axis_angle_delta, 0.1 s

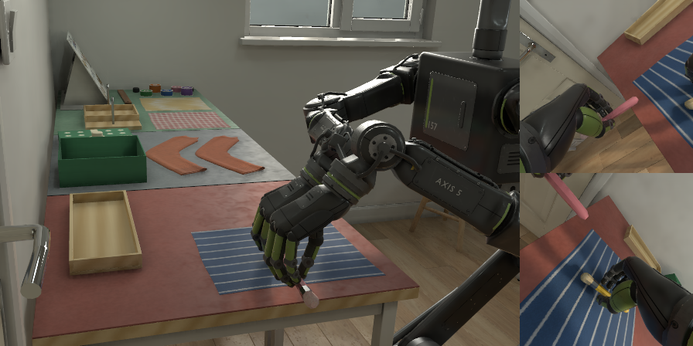R 531 144 20, 0 -18 -98, 100 1 0, 21, tips 15 28 125, 21 65 126, 4 63 125, -12 58 121, -28 61 110. L 581 334 80, 0 -1 -100, -100 9 0, 9, tips 15 -34 124, 21 -58 126, 4 -58 125, -13 -56 121, -27 -54 109. Base. Camera 874 1030 476, -31 -90 -31, -95 31 4

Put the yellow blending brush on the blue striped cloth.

right gripper: 3.6; thumb: 0.0 -0.6 0.0; index: 0.0 0.8 -0.1; middle: 0.0 0.9 0.0; ring: 0.0 1.3 0.1; little: 0.0 1.1 0.0
left position: 0.0 0.0 0.0; gripper: 0.0; thumb: 0.1 -1.5 -0.5; index: -0.1 0.9 -0.3; middle: 0.0 0.3 -0.1; ring: 0.0 0.3 0.0; little: 0.0 0.0 0.0
base: 0.0 0.0 0.0
